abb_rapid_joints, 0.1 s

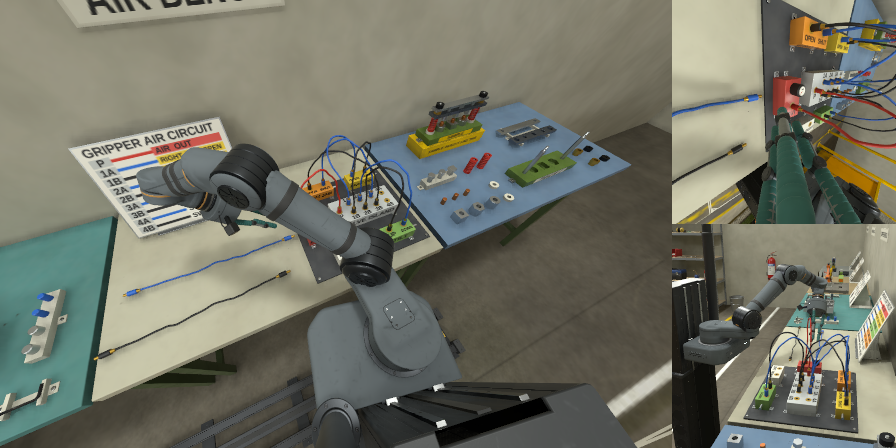R joints -13 -49 45 72 -63 117 -28, 462 252 144, 13 -62 -77, 80 -40 45, 25. Torso joints 743. Base. Head -13 55. Camera 10 153 716, 56 -13 -82, -22 -98 0
MoveAbsJ [-13.3,-49.0,45.5,71.7,-62.9,116.6,-28.0], vmax, fine, tool0;
g_MoveTo 24.5;
Set_torso [743.4];
Set_base [0.0,0.0,0.0];
Set_head [-12.6,55.0];

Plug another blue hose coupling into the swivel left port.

MoveAbsJ [-19.3,-44.5,52.7,68.2,-65.0,116.8,-34.3], vmax, fine, tool0;
Set_base [0.0,0.1,0.0];
